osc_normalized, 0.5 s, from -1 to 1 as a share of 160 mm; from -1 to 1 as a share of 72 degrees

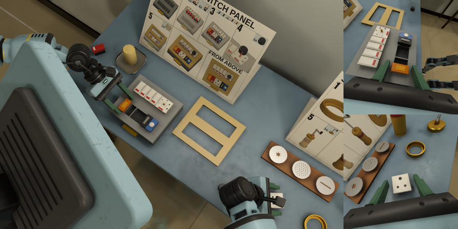R 504 -448 42, 39 -59 -71, -83 -55 0, 66. L 482 121 63, -3 -72 -69, -100 3 1, 57. Base. Camera 247 -248 1082, 27 20 -94, 58 -82 -1

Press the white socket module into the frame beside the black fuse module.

[-0.002, 0.002, -0.005, 0.000, 0.001, -0.007, 0.48, 0.000, 0.000, 0.000, 0.000, 0.000, 0.000, -0.03, 0.000, 0.000, 0.000]
